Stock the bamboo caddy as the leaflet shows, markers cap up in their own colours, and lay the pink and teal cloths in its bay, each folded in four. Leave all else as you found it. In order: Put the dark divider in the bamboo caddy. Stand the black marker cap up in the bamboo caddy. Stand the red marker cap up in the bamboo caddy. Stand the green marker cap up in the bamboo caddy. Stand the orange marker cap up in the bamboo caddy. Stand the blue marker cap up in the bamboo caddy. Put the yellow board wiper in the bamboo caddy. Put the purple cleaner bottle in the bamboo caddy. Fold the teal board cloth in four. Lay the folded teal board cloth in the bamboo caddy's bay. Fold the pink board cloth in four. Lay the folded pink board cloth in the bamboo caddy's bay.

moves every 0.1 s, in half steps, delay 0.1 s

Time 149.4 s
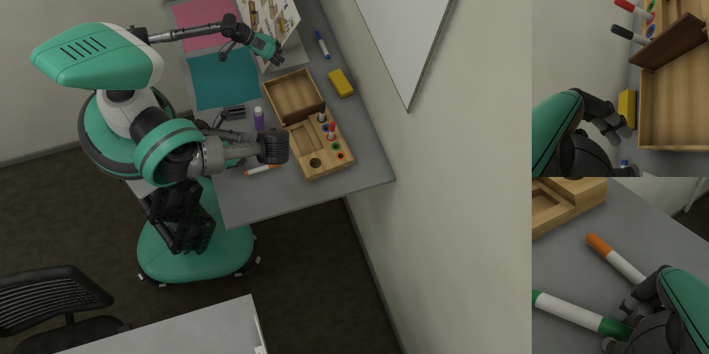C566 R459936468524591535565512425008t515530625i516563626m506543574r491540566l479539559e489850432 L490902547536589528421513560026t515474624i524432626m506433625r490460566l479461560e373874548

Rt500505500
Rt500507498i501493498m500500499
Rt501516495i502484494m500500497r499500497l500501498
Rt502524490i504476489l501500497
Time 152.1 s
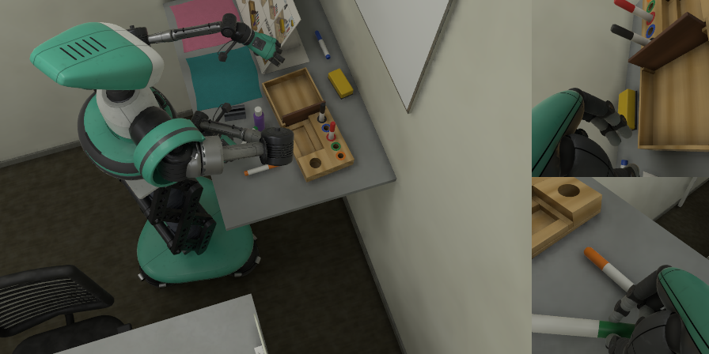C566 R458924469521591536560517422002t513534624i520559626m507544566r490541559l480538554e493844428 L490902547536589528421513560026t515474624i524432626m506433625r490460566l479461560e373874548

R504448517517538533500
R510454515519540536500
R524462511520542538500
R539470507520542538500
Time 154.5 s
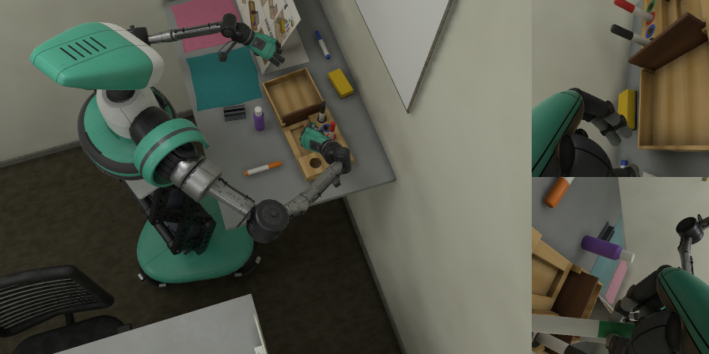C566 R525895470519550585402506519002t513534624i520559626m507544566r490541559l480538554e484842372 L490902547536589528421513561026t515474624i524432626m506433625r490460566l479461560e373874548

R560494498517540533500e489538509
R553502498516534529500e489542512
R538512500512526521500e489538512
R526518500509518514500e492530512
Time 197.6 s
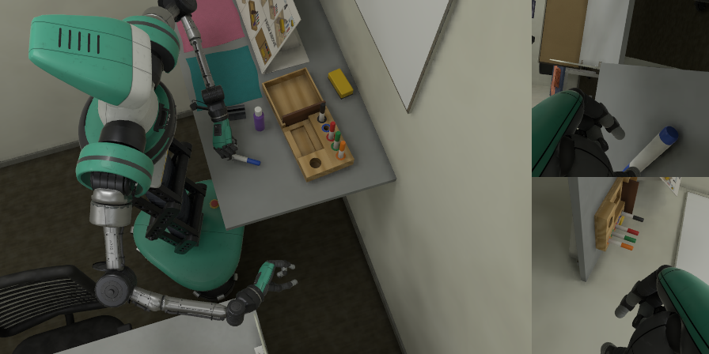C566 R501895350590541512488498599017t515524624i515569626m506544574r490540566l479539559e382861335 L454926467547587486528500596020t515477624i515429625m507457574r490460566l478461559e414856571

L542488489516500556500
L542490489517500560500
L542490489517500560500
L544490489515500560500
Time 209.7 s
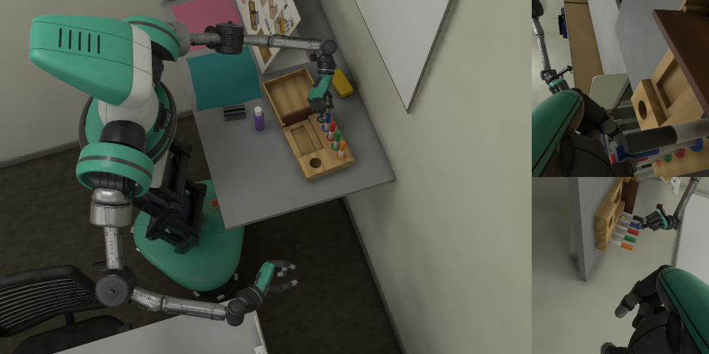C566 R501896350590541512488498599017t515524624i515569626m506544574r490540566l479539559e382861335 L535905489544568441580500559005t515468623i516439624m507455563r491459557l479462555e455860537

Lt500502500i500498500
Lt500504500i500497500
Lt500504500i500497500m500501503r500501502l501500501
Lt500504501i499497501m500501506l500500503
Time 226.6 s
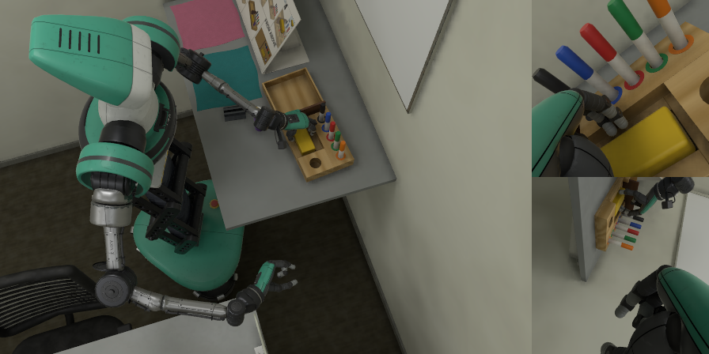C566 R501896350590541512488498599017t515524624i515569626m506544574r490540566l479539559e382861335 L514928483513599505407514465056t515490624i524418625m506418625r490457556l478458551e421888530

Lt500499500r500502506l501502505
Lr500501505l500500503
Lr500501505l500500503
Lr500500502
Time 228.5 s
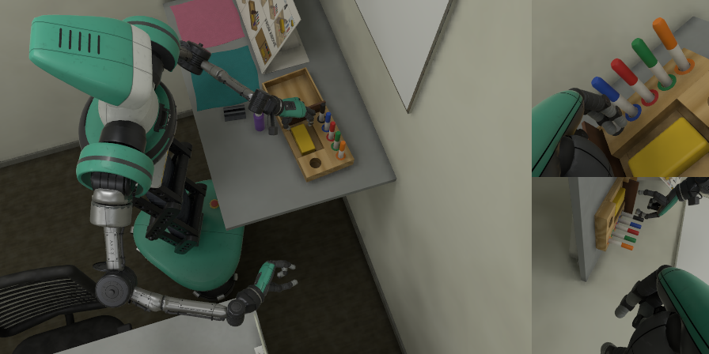C566 R501896350590541512488498599017t515524624i515569626m506544574r490540566l479539559e382861335 L510909485512599504402513483059t515491624i524416625m506416625r490460566l478461559e422885537

L451408525501558508500e490442591
L447412526501560508500e486434589
L443420526501560508500
L441428524501560506500
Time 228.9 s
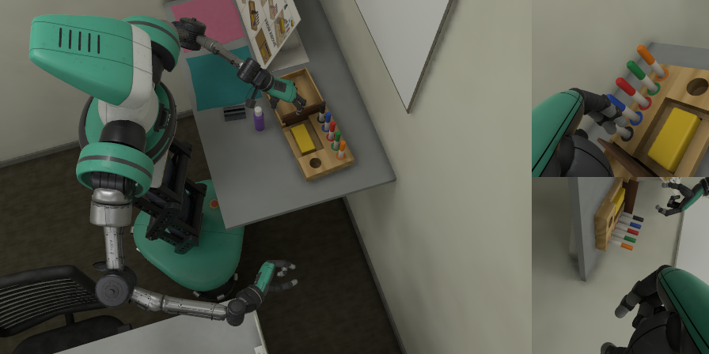C566 R501895350590541512488498599017t515524624i515569626m506544574r490540566l479539559e382861335 L500891490509600501403509522059t515491624i524416625m506416625r490460566l478461559e419875554

L439446521501560508500
L441468522501560508500
L446500518499560508500e452456537
L448526516499560508500e451476523
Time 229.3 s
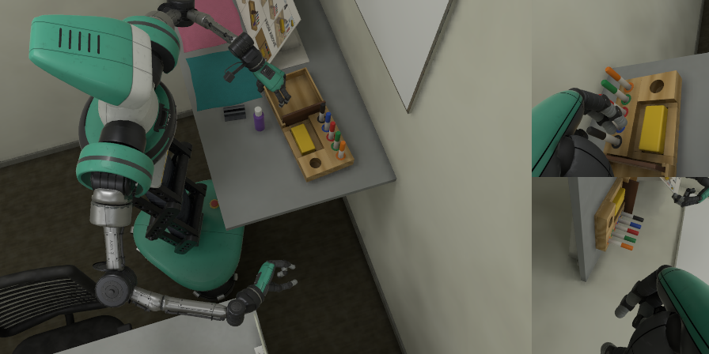C566 R501896350590541512488498599017t515524624i515569626m506544574r490540566l479539559e382861335 L488882494506600500420504560059t515491624i524416625m506416625r490460566l478461559e413860568

L454548513499556506500
L460560512501550506500
L469560509502540504500
L477556508502528504500
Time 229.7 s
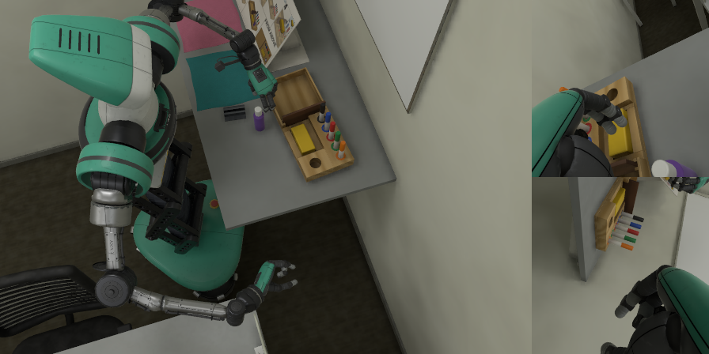C566 R501896350590541512488498599017t515524624i515569626m506544574r490540566l479539559e382861335 L479892497502600500448501585059t515491624i524416625m506416625r490460566l478461559e405857572

L485544504500516502500
L494530501
L498518502
hold
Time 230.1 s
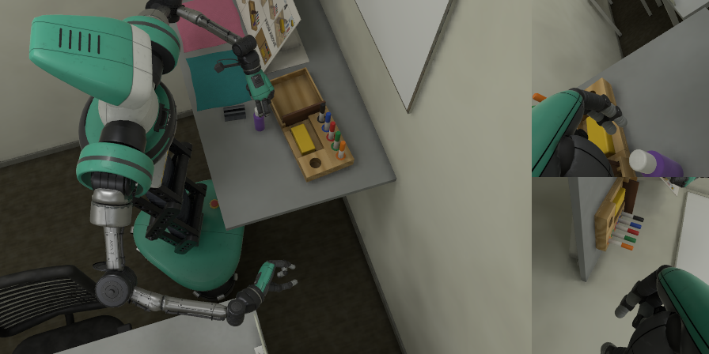C566 R501896350590541512488498599017t515524624i515569626m506544574r490540566l479539559e382861335 L476900497501600500457501590059t515491624i524416625m506416625r490460566l478461559e402858571

hold
hold
L500504500t500496500i500503500m500503500
L500510502t500495500i500505500m500505500
L500518504t500495500i500505500m500505500
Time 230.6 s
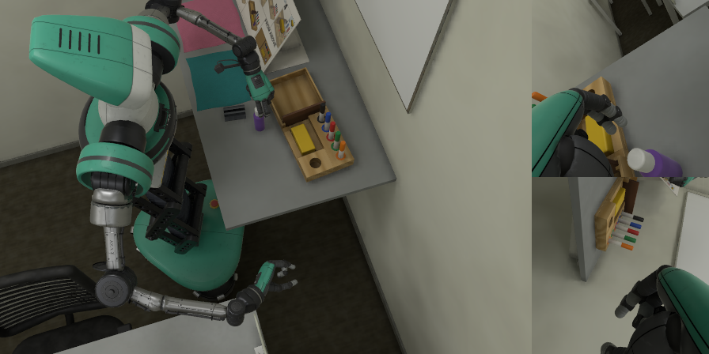C566 R501896350590541512488498599017t515524624i515569626m506544574r490540566l479539559e382861335 L476901497501600500456500590058t515490624i524416625m506416625r490460566l478461559e402858571

L499524506t500496500i500505500m500505500
L500530504t501494500
L500530502t500499500
L500524500t500495499i500503499m500503499
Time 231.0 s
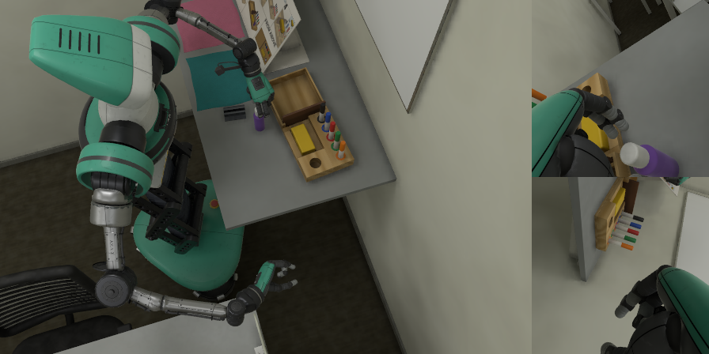C566 R501896350590541512488498599017t515524624i515569626m506544574r490540566l479539559e382861335 L476905498500600500456500590046t515484624i523423625m506423625r490460566l478461559e401859571

L498516500t500501500i501500500m501500500
Li500499500
L500502500m500499500
hold
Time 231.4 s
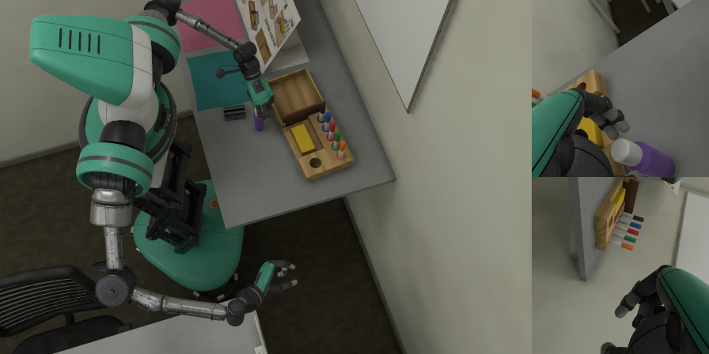C566 R501896350590541512488498599017t515524624i515569626m506544574r490540566l479539559e382861335 L476909498500600500456500590042t515482624i524424625m506424625r490460566l478461559e400860570

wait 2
Lt500495500i500505500m500504500
hold
Lt500495500m500504500
Lt500496500i500504500m500504500
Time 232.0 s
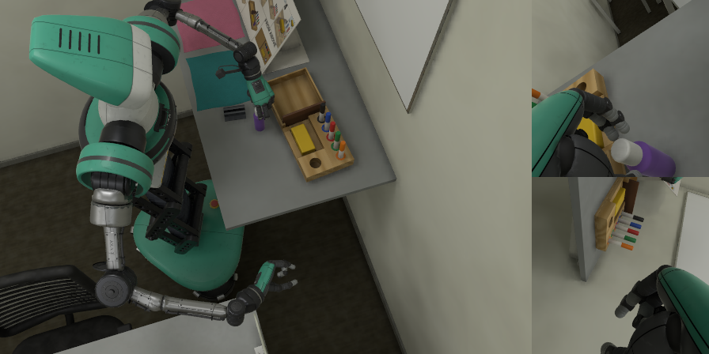C566 R501896350590541512488498599017t515524624i515569626m506544574r490540566l479539559e382861335 L476909498501600500456500590038t515480624i524427625m506426625r490460566l478461559e400860570

Lt500496500i500504500m500504500
Lt500496500i500504500m500504500
Lt500496500i500504500m500504500
Lt500496500i500504500m500504500
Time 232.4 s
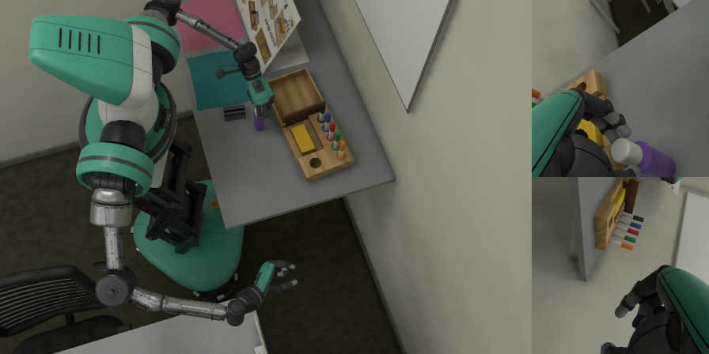C566 R501896350590541512488498599017t515524624i515569626m506544574r490540566l479539559e382861335 L476909498501600500456500590029t515475624i523431625m506431625r490460566l478461559e400860570

Lt500496500i500504500m500504500
Lt500495500i500504500m500504500
Lt500495500i500504500m500504500
Lt500501500i501500500m500505500
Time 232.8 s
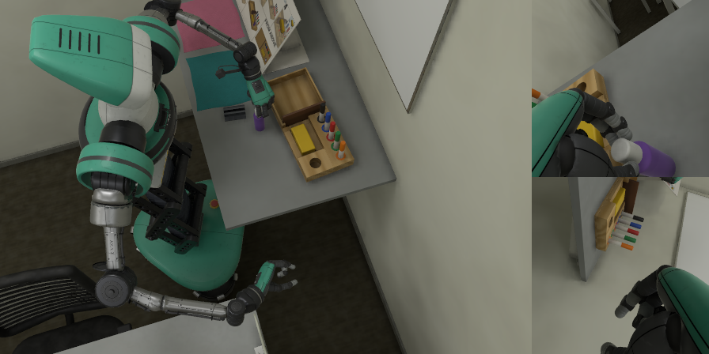C566 R501896350590541512488498599017t515524624i515569626m506544574r490540566l479539559e382861335 L476909498501600500456500590020t515471625i524436625m506436625r490460566l478461559e400860570

Lt500493498i500503499m500502499
Lt502479493i498509497m500508496r500500498l501499498
Lt503469488i498514495m500511494r500500497
Lt502476491i498511496m500510495l501499497
Li498512496m499511495r500500497
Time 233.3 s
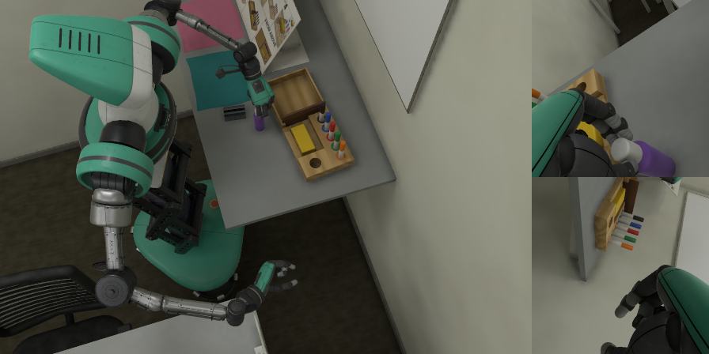C566 R501896350590541512488498599017t515524624i515569626m506544574r490540566l479539559e382861335 L476909498501600500456500590017t515469624i524437625m506437625r490460565l479461558e400860570

Lt502476491i498513496m499512495r500500497l500500498
Li498513496l500500498
Lt502475491r500500497l500500498
Lt503474490m499513495l500499498
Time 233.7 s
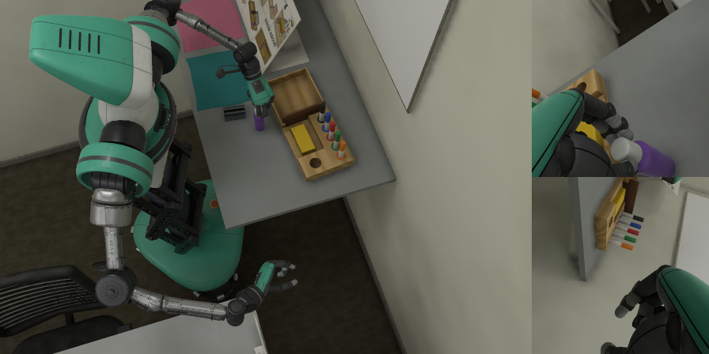C566 R501896350590541512488498599017t515524624i515569626m506544574r490540566l479539559e382861335 L476909498501600500456501590016t515469624i525437625m506437625r490460561l479460555e400860570

Lr500499498l502502500
hold
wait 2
Lt502474490
Lm501512495
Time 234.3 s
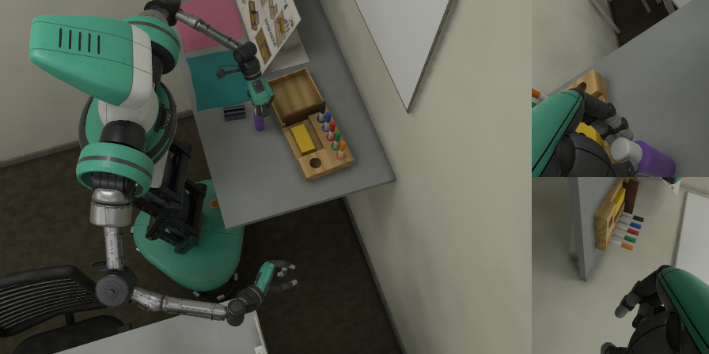C566 R501896350590541512488498599017t515524624i515569626m506544574r490540566l479539559e382861335 L476909498501600500456501590016t515469624i524437625m505438625r490459559l480462554e400860570

hold
hold
hold
hold
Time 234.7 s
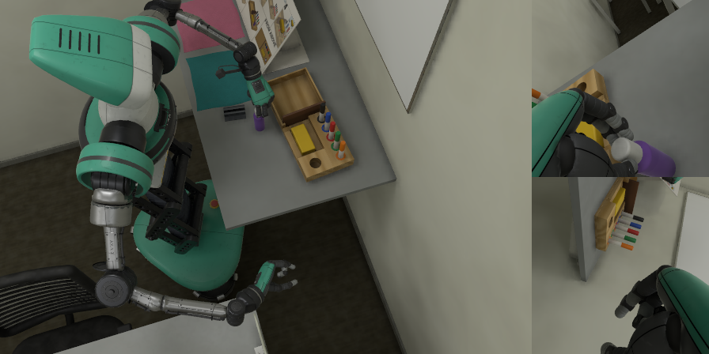C566 R501896350590541512488498599017t515524624i515569626m506544574r490540566l479539559e382861335 L476909498501600500456501590016t515469624i524437625m507437625r490459559l480462554e400860570

L500492500
L500482500
L502466498
L507456495
L518450484500496500500
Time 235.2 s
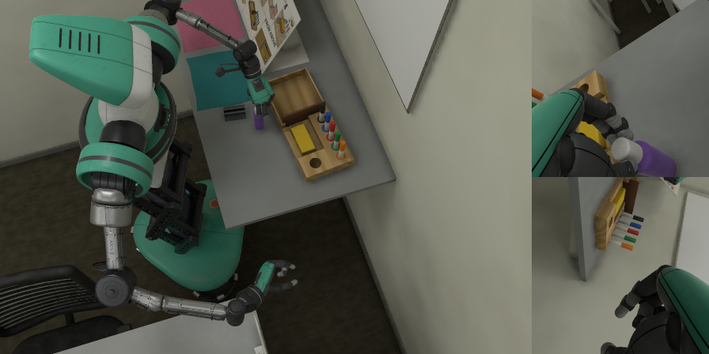C566 R501896350590541512488498599017t515524624i515569626m506544574r490540566l479539559e382861335 L476907498501600500456500590016t515469624i524437625m507437625r490459559l480462554e401859571

L533452472500492500500
L553460454500488502500
L571470440500486500500
L582478429500484500500
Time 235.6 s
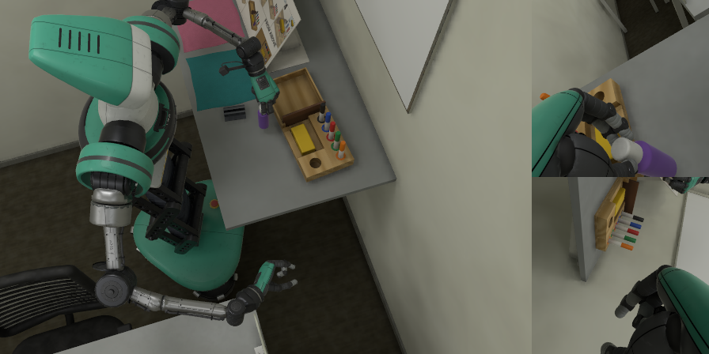C566 R501895350590541512488498599017t515524624i515569626m506544574r490540566l479539559e382861335 L482897493500600500452500588016t515469624i524437625m507437625r490459559l480462554e410860569

L587482423498482498500
L589482419498480498500
L589482419498480498500
L589482419498480498500
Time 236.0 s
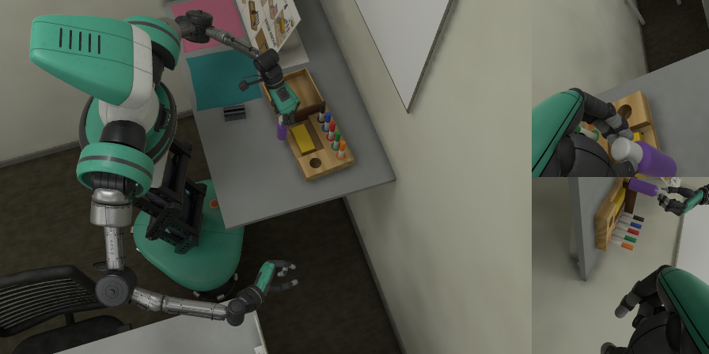C566 R501896350590541512488498599017t515524624i515569626m506544574r490540566l479539559e382861335 L499893478500600499442500581016t515469624i524437625m507437625r490459559l480462554e429869555

L587484423498480498500
L580492428498482498500
L569500439500484498500
L551510453500488498500
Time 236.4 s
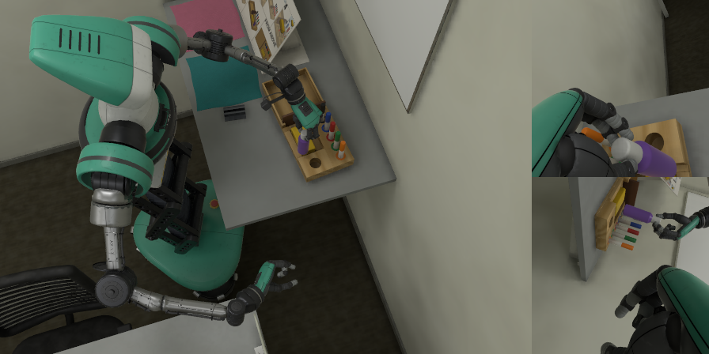C566 R501896350590541512488498599017t515524624i515569626m506544574r490540566l479539559e382861335 L516890463500600499432501573016t515469624i524437625m507437625r490459559l480462554e445871537

L534518470498492498500
L516522486
L504518496
L500510500500500498500
